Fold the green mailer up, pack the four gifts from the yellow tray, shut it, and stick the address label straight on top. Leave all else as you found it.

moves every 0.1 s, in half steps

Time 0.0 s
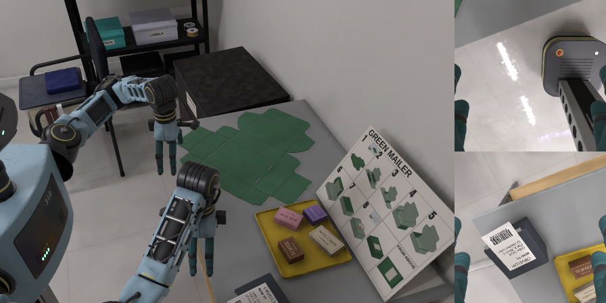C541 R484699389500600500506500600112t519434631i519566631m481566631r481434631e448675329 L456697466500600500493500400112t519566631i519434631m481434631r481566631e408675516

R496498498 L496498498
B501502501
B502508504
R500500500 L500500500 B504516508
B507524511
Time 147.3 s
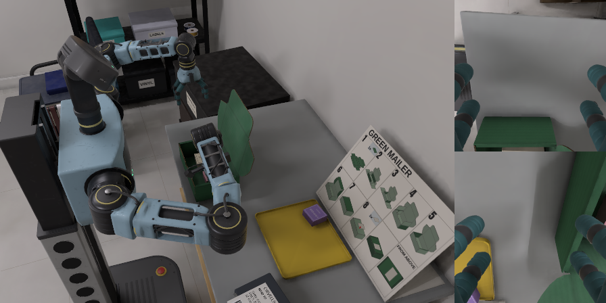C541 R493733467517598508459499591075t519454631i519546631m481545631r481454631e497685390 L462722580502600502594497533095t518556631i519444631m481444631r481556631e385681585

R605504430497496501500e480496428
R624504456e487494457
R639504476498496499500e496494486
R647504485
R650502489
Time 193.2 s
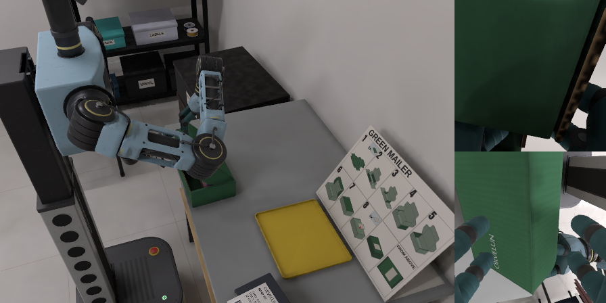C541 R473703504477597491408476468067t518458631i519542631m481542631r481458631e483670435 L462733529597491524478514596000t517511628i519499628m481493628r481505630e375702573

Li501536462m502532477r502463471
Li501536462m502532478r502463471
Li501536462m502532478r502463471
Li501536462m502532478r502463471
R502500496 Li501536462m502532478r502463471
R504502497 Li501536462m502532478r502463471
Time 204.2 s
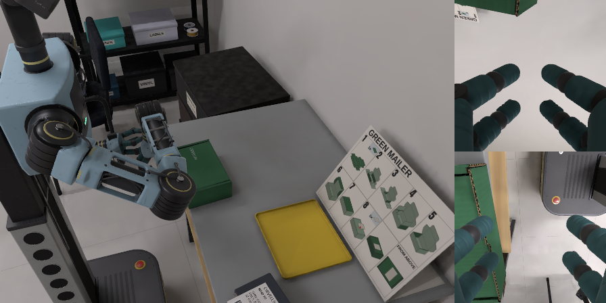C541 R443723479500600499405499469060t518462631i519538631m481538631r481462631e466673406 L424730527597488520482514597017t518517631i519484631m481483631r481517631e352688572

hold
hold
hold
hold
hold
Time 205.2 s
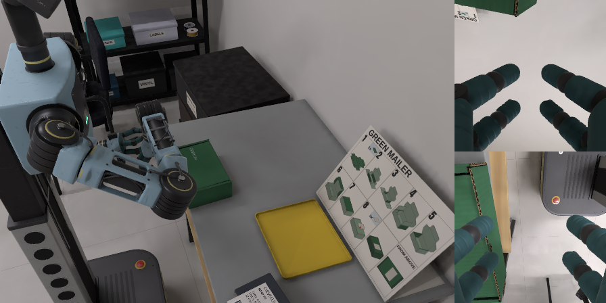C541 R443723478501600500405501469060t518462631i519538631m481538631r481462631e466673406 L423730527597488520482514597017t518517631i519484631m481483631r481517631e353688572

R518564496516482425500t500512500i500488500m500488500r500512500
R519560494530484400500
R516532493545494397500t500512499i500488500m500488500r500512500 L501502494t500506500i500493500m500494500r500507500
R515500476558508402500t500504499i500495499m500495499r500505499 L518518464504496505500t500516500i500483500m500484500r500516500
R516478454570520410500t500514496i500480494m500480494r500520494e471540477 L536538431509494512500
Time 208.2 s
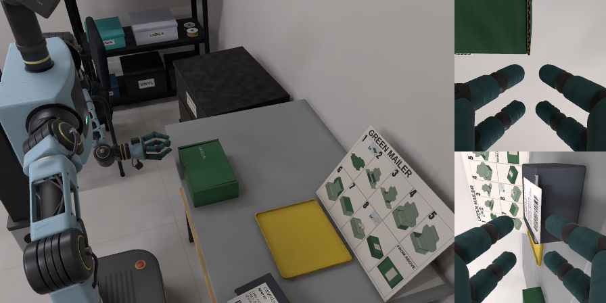C541 R487736361587521544481598491025t518479631i519520631m481520631r481479631e426650347 L442736525596500527473500596007t518513630i519490629m481490629r481511629e357695566

L498498504m500494502r500505502
R499500502
hold
Li500498500
R498498504 L498500504m500499500
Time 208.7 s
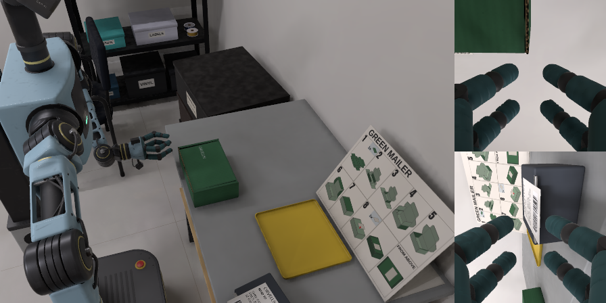C541 R488736361587521544481598491025t518479631i519520631m481520631r481479631e426650347 L442736525596500528472500596019t518518631i519482631m481482631r481517631e357695566

R497498505 L497502505
hold
hold
hold
R520510513t500501500r500501500 L493484546
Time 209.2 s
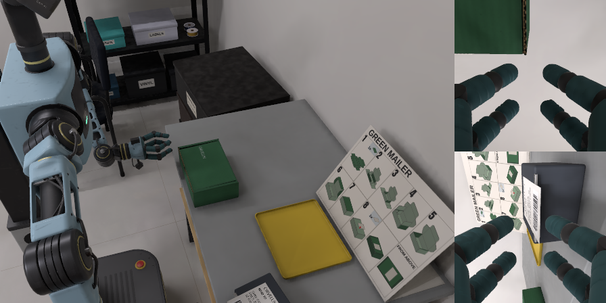C541 R488736362587521544481598491025t518479631i519520631m481520631r481479631e426650347 L442736526596500528472500596020t518518631i519482631m481482631r481517631e357694566

R541522525 L495468588501500503500e494440565
R552526531 L522458606504498509500e502430574
R550520530 L561454593507494520500e517442560
R544514524 L599452568515496535500e531456544
R540510519t500505500i500496500m500495500r500504500 L621446546522500551500e546464537
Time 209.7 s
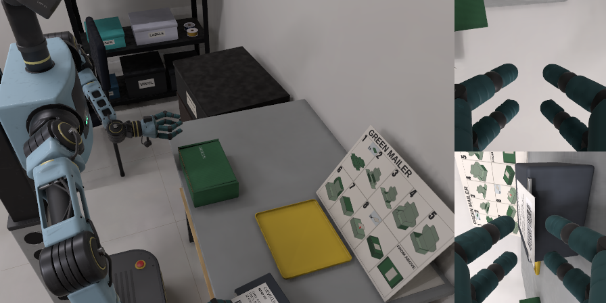C541 R497740367587521545482598491024t518480631i519520631m481520631r481480631e430655350 L450728544595509530470492595020t518518631i519482631m481482631r481518631e359682579

R525506513 L620446527530512569500
R512502507t500505500i500496500r500504500 L603448511536524584500
Rt500505500i500496500m500495500r500504500 L571458500540538593500
Rt500505500i500496500m500495500r500504500 L540470494539548595500
Rt500505500i500496500m500495500r500504500 L515484494538556594500
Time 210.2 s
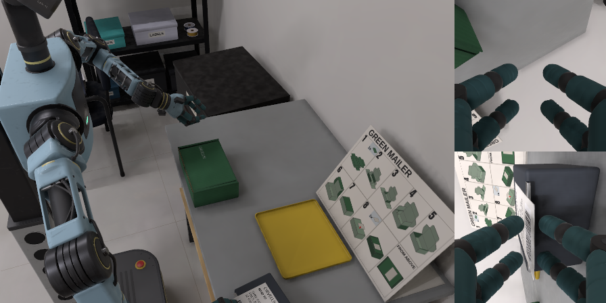C541 R501741369587521544481598491010t518488631i519514631m481513631r481486631e431657350 L472719547577560522511454588020t518518631i519482631m481482631r481518631e373674586

Rt500505500i500496500m500495500r500504500 L501492498536562593500
Rt500505500i500496500m500495500r500504500 L492498502530566592500
Rt500505500i500496500m500495500r500504500 L489498503522570592500
Rt500504500i500496500m500495500r500504500 L487494502513572589500
Ri500496500m500496500r500504500 L489488499503574586500
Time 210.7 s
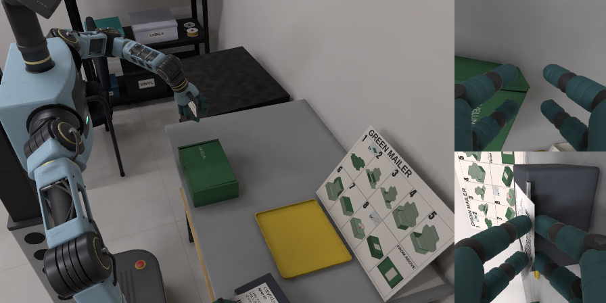C541 R501741369587521544481598491000t518494632i519509631m481507631r481491631e431657350 L470719547531595509578469555020t518518631i519482631m481482631r481518631e388667587

Rt500501500i500496500m500499500r500505500 L493484496495566572500
Rt500503499i500498499m500497499r500502499 L495484493489552558500
Rt500506497i500494497m500492496r500505497 L496490495490532535500
Rt500509496i500490495m500487494r500509495 L496494498
Rt500510495i500488494m500486493r500511494
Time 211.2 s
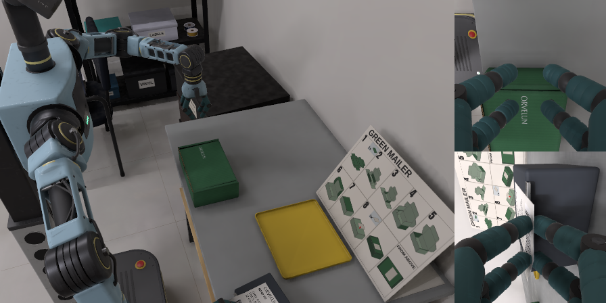C541 R501741369587521544481598491000t518495631i519508631m481506631r481493630e431656350 L468716546500600499596500529020t518518631i519482631m481482631r481518631e401666583

hold
hold
Rr500510496
hold
R496498498
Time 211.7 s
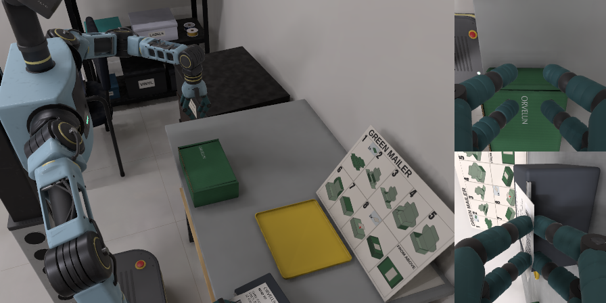C541 R501741369587521544481598490000t518495631i519507630m481506631r481494630e431657350 L468716546500600499596501529020t518518631i519482631m481482631r481518631e401666583

L497500501
hold
L498500499
L498500499
hold
R496496498
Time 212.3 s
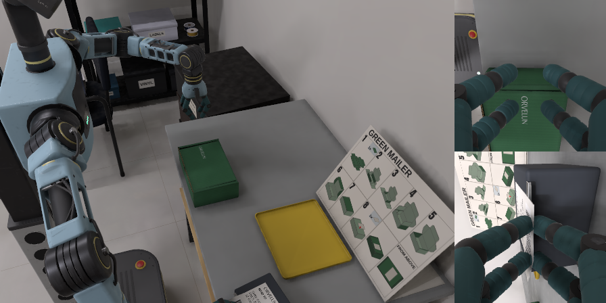C541 R501741369587521544481598491000t518495631i519507630m481506631r481494630e431657350 L469717546500600499596501529020t518518631i519482631m481482631r481518631e401666583

R496486498
R495470497
R483450493
R473432487
R465422485
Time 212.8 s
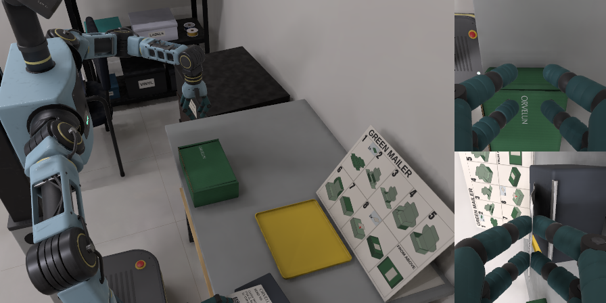C541 R498732367587521544481598490000t518496631i519507630m481505631r481493631e427649347 L468717546500600499596501529020t518518631i519482631m481482631r481518631e401666583

R463420484
R474442490e458454486
hold
R496490500
hold
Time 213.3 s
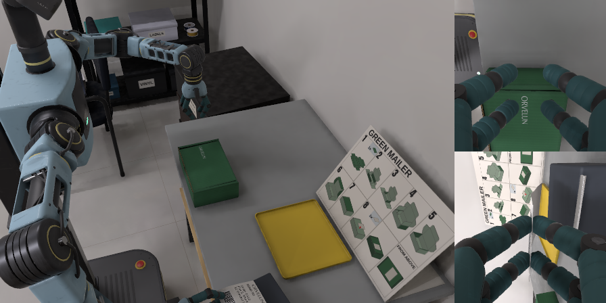C541 R494723365587521544481598491000t518496631i519507630m481505631r481493631e419640345 L468717546500600499596500529020t518518631i519482631m481482631r481518631e401666583

hold
R487496545 L523502458
R478496590500502500500 L547504414503500499500
R472496622500504500500 L566506384
R473496629499506502500 L565506383
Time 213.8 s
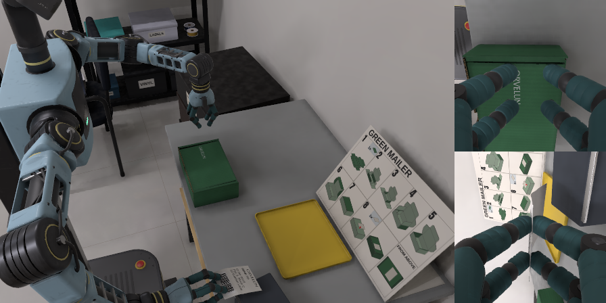C541 R491723380588521542481598491000t518496631i519507630m481505631r481493631e419640345 L477718532499600500596501529020t518518631i519482631m481482631r481518631e411669575

R472496630 L546504416
R471494632499504502500
R468494633499504502500
R468494633499504502500
R471496632499504502500
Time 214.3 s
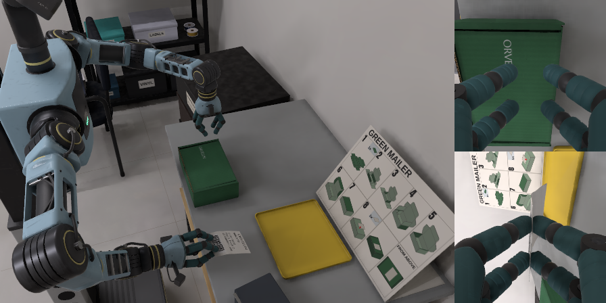C541 R485722409590523538479597491000t518496631i519507630m481505631r481493631e424645346 L481718524500600501596500529020t518518631i519482631m481482631r481518631e419670568

R472496630499504502500e561566531 L498498499
R472496630499504502500e568574542
R472496630499504502500e573580554
R472498630499504502500e573588567
R471496632499504502500
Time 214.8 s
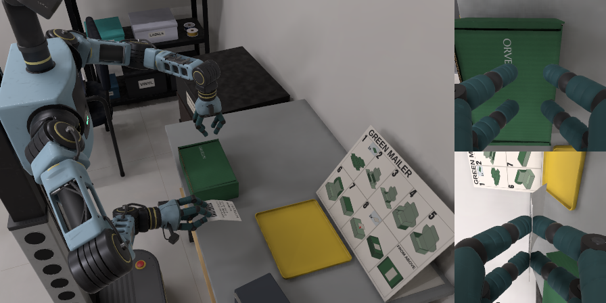C541 R480722438591524535478597491000t518496631i519507630m481505631r481493631e438662356 L481718523500600501596500529020t518518631i519482631m481482631r481518631e419669567

R471496632499504502500
R472496630499506502500
R472496630498506504500
R472496630498506504500e532578625
R472496630
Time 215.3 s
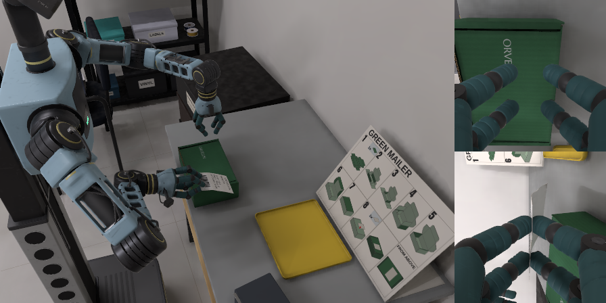C541 R475722466592526530475597491000t518496631i519507630m481505631r481493631e449683379 L481718523500600501596500529020t518518631i519482631m481482631r481518631e419669567

R472496630501504503500
R474498623501504503500
R473498611
R473500595
R476502578500500500500
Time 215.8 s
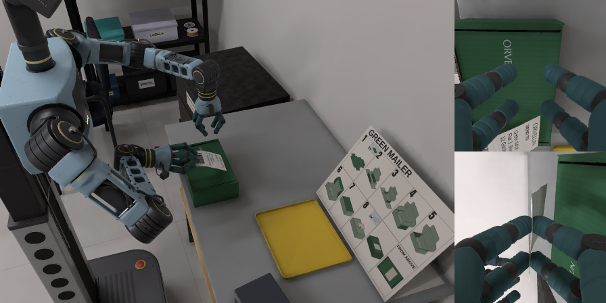C541 R469722492592527528474596492000t518496631i519507630m481505631r481493631e448694405 L481718524500600500596500529020t518518631i519482631m481482631r481518631e419669568

R483502548
R490500522
hold
hold
hold
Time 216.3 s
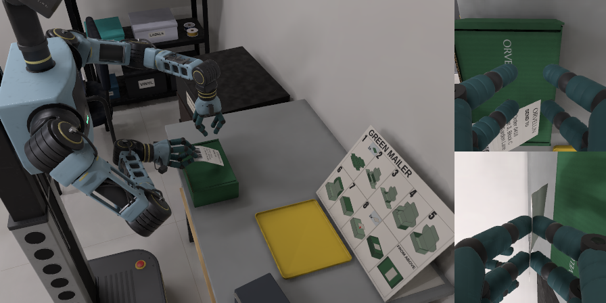C541 R468722496592527527474596492000t518496631i519507630m481505631r481493631e447696412 L481718524500600500596500529020t518518631i519482631m481482631r481518631e419669568

hold
hold
R499500497t500508496r500511494
L499498497
hold
R499500497
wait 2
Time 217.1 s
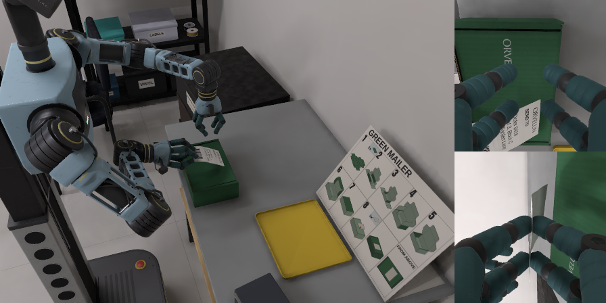C541 R468722496592527528474596492000t518496631i519507630m481505631r481493630e447696411 L481718524500600500596500529020t518518631i519482631m481482631r481518631e419669567

hold
R504514500
R509528500 L498500495t500496500i500504500m500504500r500497500
R509534500499500502500e503500504 L504502480t500496499i500505499m500505499r500494499
R505534498500500504500 L510508462t500497500i500503500m500503500r500497500
R501530498498500508500 L517512443t500497499i500505499m500505499r500495499
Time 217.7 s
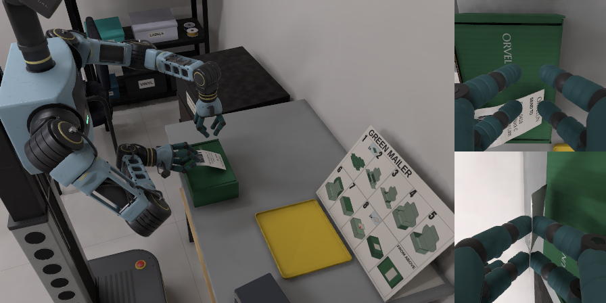C541 R470727496592528527474596492000t518496631i519507630m481505631r481493630e447696412 L482718521500600500596500529013t518515631i519485631m481485631r481514631e421670565

R495526497497500514500 L520514431t500501500i500499500m500499500r500500501
R490524497495500518500 L520514426t500500501i500500501m500499500r500501500
R490522497494500519500 L519516428t500501501i500499501
R490518497495500518500 L519522437
R492514498496500516500 L514532450
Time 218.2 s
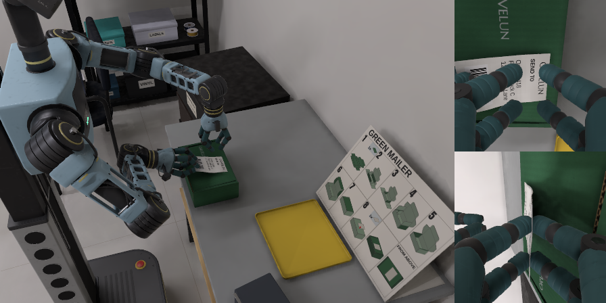C541 R469733496588540526462592488000t518496631i519507630m481505631r481493630e446697411 L487722506499600501596501529013t518515632i519486631m481485631r481514631e428671554

L507544470
R496504498 L501556485499502497500
L499558497
L497552501
L497542501
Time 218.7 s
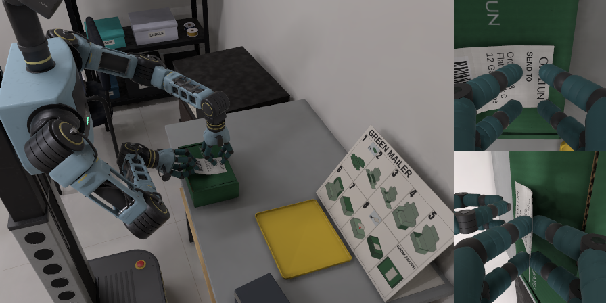C541 R468735496586544526458590488000t518496631i519507630m481505631r481493630e446697411 L488734502500600500596500528013t518515632i519486631m481485631r481515631e428675549

L498532499
L498526499
L498522499
L498516499
hold
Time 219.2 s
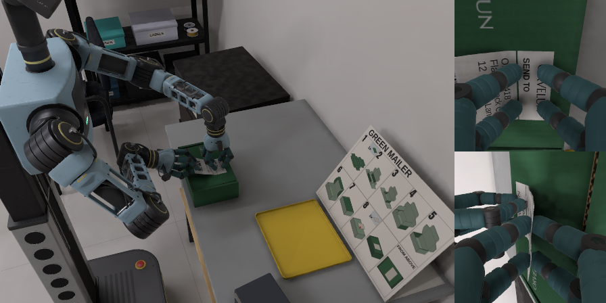C541 R468735495586543525458590487000t519495631i519507630m481505631r481494630e446697411 L488738502501600500596499528011t518513631i519486631m481485631r481514630e427676548

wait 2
Lt500502501m500501500r500501501
Lt500503501
hold
Lr500501502
hold
Lt500504501m500501501
L496514500
Lm500499500
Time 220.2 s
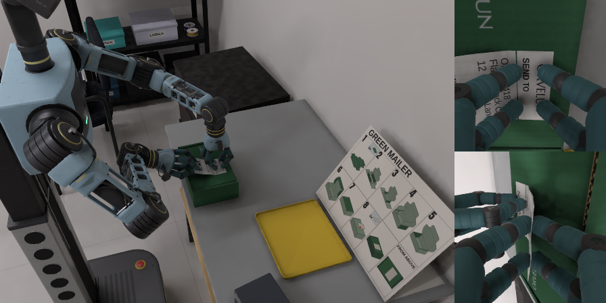C541 R468735496586543525458590487000t519495631i519507630m481505631r481494630e446697411 L488738502501600500596499528012t518514631i519486631m481486631r481514631e427676548

Lm500499500r500502502
Rt500506498i500492497m500491496r500508497 Li500499500
Rt500502499i500497499m500497499r500503499
Rt500499500i500501500m500501500r500499500
R500498500t500497500i500503500m500503500r500497500 Lt501503502
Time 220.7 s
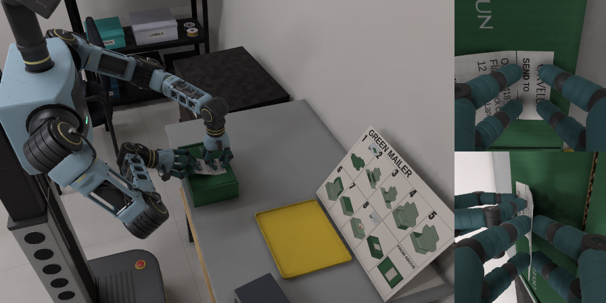C541 R468734496586543526458590488000t519494631i519508631m481507631r481493631e446697411 L488738502502600500596498529013t518514631i519486631m481485631r481514631e427676548

Rt500495500i500505500m500505500r500495500
Rt500482499i500517500m500517499r500485500
Rt500485500i500513501m500518499r500488501 Lr500503502
Rt500490500i500509501m500517499
Rm500511498r500496500 Lt500504501
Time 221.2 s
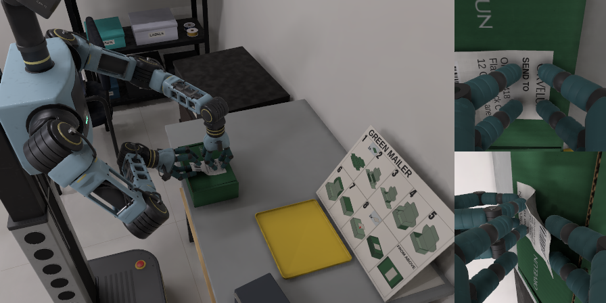C541 R468734496586543525458590488026t519478631i519520631m481525631r481480631e446697411 L488738502502600500596498528012t519514631i519485631m481485631r481513631e427676548

Ri500502500
Ri500502500m500504499
Ri500502500m500503500r500499500 Lr500504502
Ri500503500m500502501
R496500498 Lr500505502
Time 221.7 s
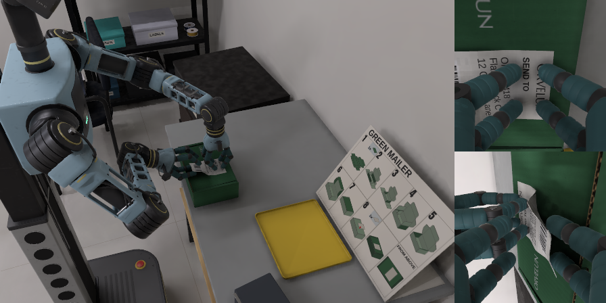C541 R468734496586543526458590488027t519478631i519521631m481526630r481478631e446697411 L488738502502600500596498528013t519514631i519485631m481485631r481513631e427676548

Rm500501501
Rm500500501
R498500499m500498501
R498498499i500503501 Lr500505502
R498498499m500497501
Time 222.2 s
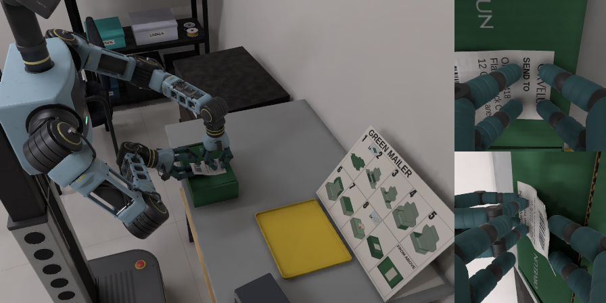C541 R468734495586544526458590488028t519478631i519523631m481525631r481478631e446697411 L488738502502600500596498528013t519515631i519485631m481485631r481514631e427676548

R490498497m500497501
R482500495m500497500
R474502493i500500501 Lt499504502r500506502
R471500491t500497500i500504500m500502499r500496500 Li500501500
R467500489i500502499
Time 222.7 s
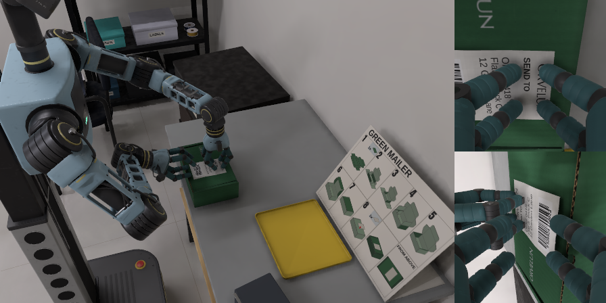C541 R463734494586543526458590488032t519477631i519525632m481523631r481477631e445698410 L488738502502600500596498528013t519515631i519485631m481485631r481514631e427676548

R461500488t500497500
R451498485m500502500
R447496485
R461496488 Lr500506502
hold
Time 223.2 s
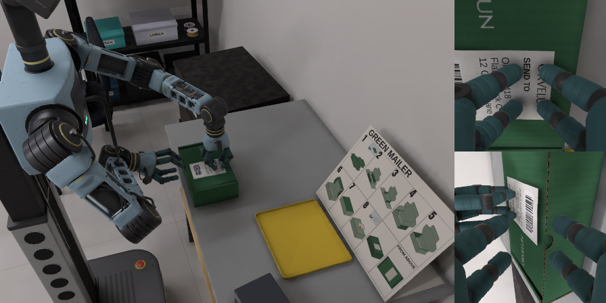C541 R454733491586544526458590488035t519475631i519526631m481525631r481474631e441700410 L488738502502600501596498528013t519515631i519486631m481485631r481514631e427676548

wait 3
Lt500503501
hold
R502502501
hold
Lr500507502
hold
hold
R502492451t500488500i500512500m500512500r500488500 L499496497
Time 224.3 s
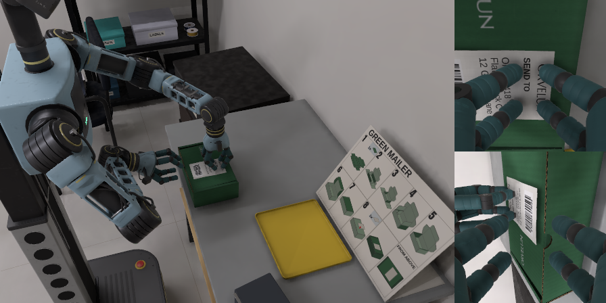C541 R454733491586543526458590488035t519475631i519526631m481525631r481474631e441700410 L488738502502600500596498528013t519515631i519486631m481485631r481514631e427676548

R503484403t500487500m500513500 L495482493t499505502i500498500m500498500r500509502
R505480375r500489500e523462387 L476474485
R501480377 L451474478t500501500i500498500r500501500
R499486415 L428482477t501498499r500496499
L422490480i500499500
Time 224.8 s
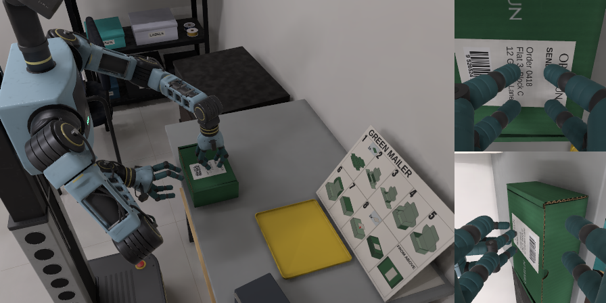C541 R454730469586544527458590488059t519462631i519537631m481538631r481463631e444693390 L482734498501600500596499528018t518518632i519484631m481484631r481521632e425677551

L437502486t500498499r500496499
L459514491
L481524494
L490530497
L496528498
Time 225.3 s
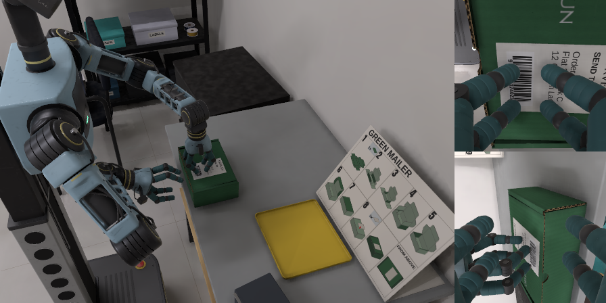C541 R455730468586544526458590488059t519462631i519537631m481538631r481462631e444693389 L473737496500600500596500528017t518517631i519483631m481483631r481517631e422680553

L497524501
L497516501
hold
R500500500
hold
Lt500501501r500501501
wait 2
Lt501502501
Lr500502501
hold
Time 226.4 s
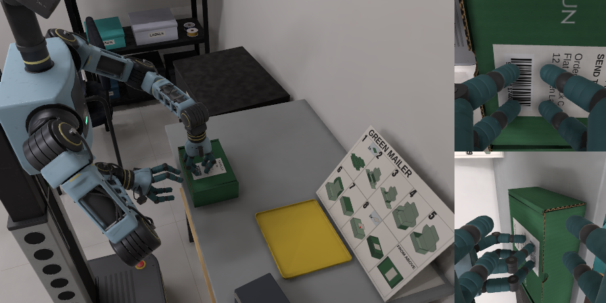C541 R454730468586543526458590488059t519462631i519537631m481538631r481462631e444693389 L473739496502600500596498528016t518516631i519483631m481483631r481516631e422680553

hold
Lt500503501
hold
Lr500502501
Lr500503502
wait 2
R507486454t500490500i500511501m500510500r500490500 L497486501t500509501i500495500m500494500r500508502e507490504
R515474410 L495458504t500511502i500492501m500491501r500511502
R515470399i500509500 L489436519t500522500i500481500m500481500r500525500
R509474416 L474428538t500522499i500476500m500477500r500524499
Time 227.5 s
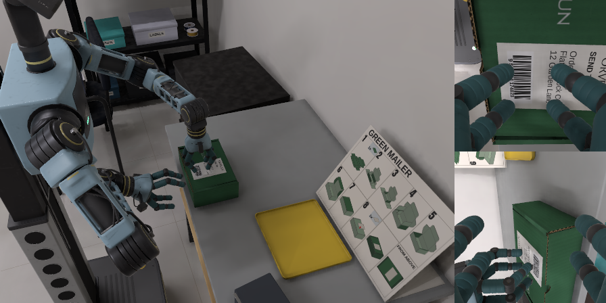C541 R456727457586544526458590487077t519453631i519546632m481546631r481454631e444686377 L473733497501600500596499528035t519528632i519476632m481475632r481527632e422678555

R504484452 L457436570t500516499r500517499
L443446599t500507499i500488499
L438452617
L435454622
L435454622
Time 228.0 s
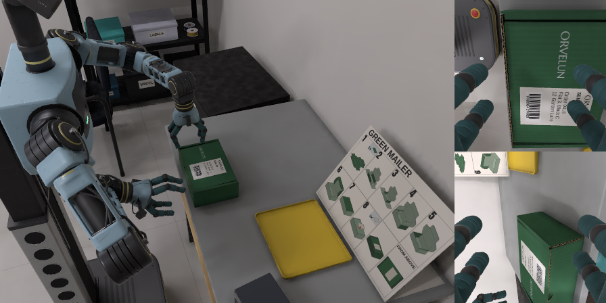C541 R457725451586544526458590488080t519452631i519548631m481548631r481453631e443681371 L462721518501600500596499528070t519543631i519457631m481457631r481543631e410673574

L434454621
L434454621
L436456616
L454470580
L475484541
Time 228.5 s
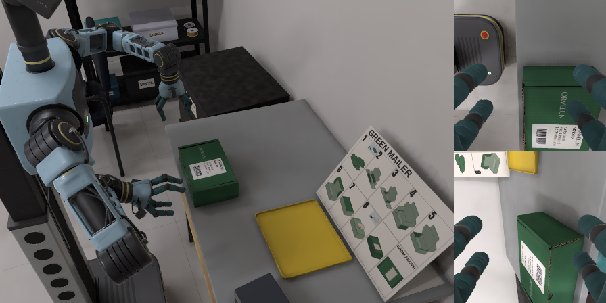C541 R457725451586544526458590488080t519452631i519548631m481548631r481453631e443681371 L449712542501600500596499528071t519543631i519456631m481457631r481543631e388662589

L492494511501500503500
R499500497 L499498502
hold
hold
hold
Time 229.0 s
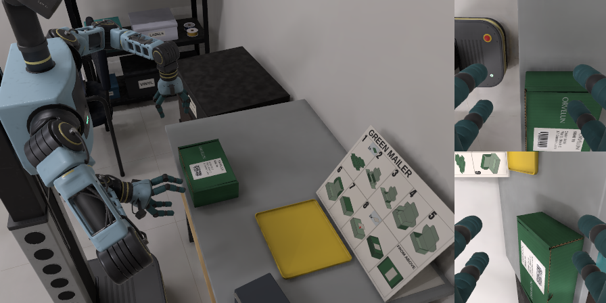C541 R457725451586544526458590488080t519452631i519548631m481548631r481453631e443681371 L448711544500600500596500528071t519543631i519456631m481457631r481543631e387661590

hold
R496500498
hold
hold
hold
